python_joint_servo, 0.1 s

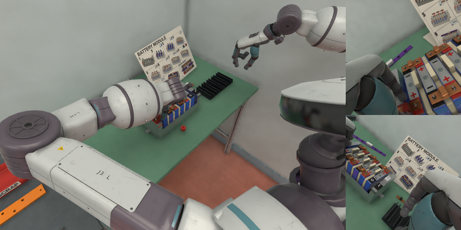R joints 148 78 -111 119 93 -59 12, 639 -338 298, -1 0 -100, 86 50 0, 10, tips 22 36 153, 23 80 155, 9 54 93. L joints 129 38 -111 120 56 -83 108, 687 89 141, -2 -1 -100, -93 -36 2, 11, tips 22 -36 153, 23 -81 155, 9 -53 89. Torso joints 437. Base. Camera 101 331 850, 58 -32 -75, -50 -87 -2
right.servo_j([2.581, 1.360, -1.930, 2.075, 1.626, -1.030, 0.203])
right.gripper.move(0.010)
right.move_thumb(0.022, 0.036, 0.153)
right.move_index(0.023, 0.080, 0.155)
right.move_middle(0.009, 0.054, 0.093)
left.servo_j([2.257, 0.666, -1.935, 2.089, 0.983, -1.444, 1.885])
left.gripper.move(0.011)
left.move_thumb(0.022, -0.036, 0.153)
left.move_index(0.023, -0.081, 0.155)
left.move_middle(0.009, -0.053, 0.089)
torso.move(0.437)
base.move(0.000, 0.000, 0.000)

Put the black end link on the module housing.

right.servo_j([2.546, 1.311, -1.944, 2.037, 1.596, -0.984, 0.230])
left.servo_j([2.305, 0.682, -1.922, 2.100, 1.033, -1.454, 1.859])
left.move_thumb(0.022, -0.036, 0.154)
left.move_index(0.023, -0.080, 0.155)
left.move_middle(0.009, -0.054, 0.091)
